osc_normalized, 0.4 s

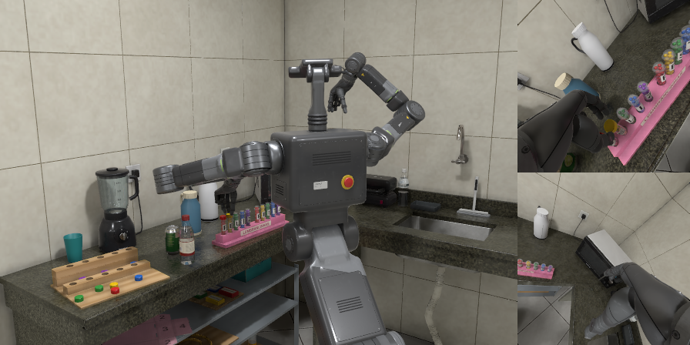R 392 -330 539, 0 0 -100, 100 0 0, 96, tips 15 -12 123, 21 106 124, 4 106 125, -13 107 122, -28 104 102. L 435 163 139, 0 0 -100, -99 -10 0, 32, tips 15 -23 124, 24 -70 126, 6 -70 125, -10 -40 66, -21 -39 59. Base. Camera -1383 804 681, 90 -39 -19, -40 -92 -1

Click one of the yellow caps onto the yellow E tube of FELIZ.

[0.000, 0.000, 0.000, 0.000, 0.000, 0.000, -1.00, 0.000, 0.000, 0.000, 0.000, 0.000, 0.000, 0.000, 0.000, 0.000, 0.000, 0.000, 0.000, 0.000, 0.000, 0.000, -0.002, 0.001, -0.065, 0.000, 0.000, 0.000, 0.34, 0.000, 0.000, 0.000, 0.000, 0.000, 0.000, 0.000, 0.000, 0.000, 0.000, 0.000, 0.000, 0.000, 0.000, 0.000, 0.000, 0.000, 0.000]
